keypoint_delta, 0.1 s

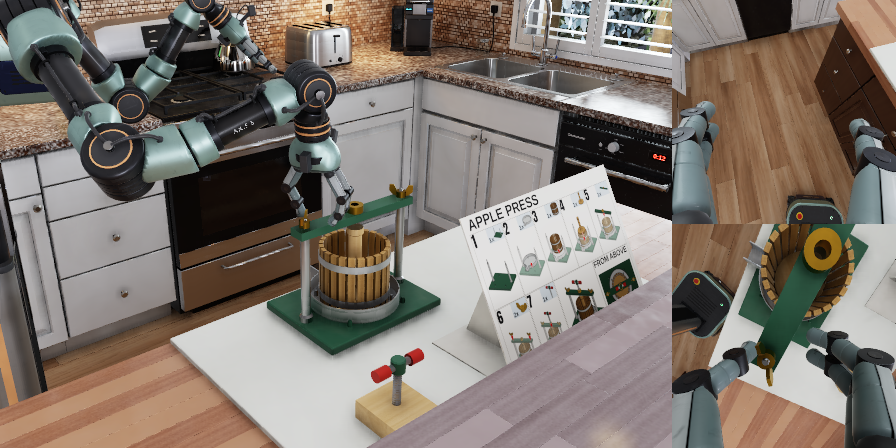R -31 495 1134, 5 99 13, 93 0 -36, 47, tips 0 -34 146, 12 30 147, -12 30 147. L -191 380 1863, 62 74 26, 35 3 -93, 126, tips 0 75 145, 12 -74 147, -12 -74 147. Base. Camera 746, 0 42 91, 100 0 0

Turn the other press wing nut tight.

R519500490505501499496500502t500501500i500501500m500500500 L500500500i500500500m500500500
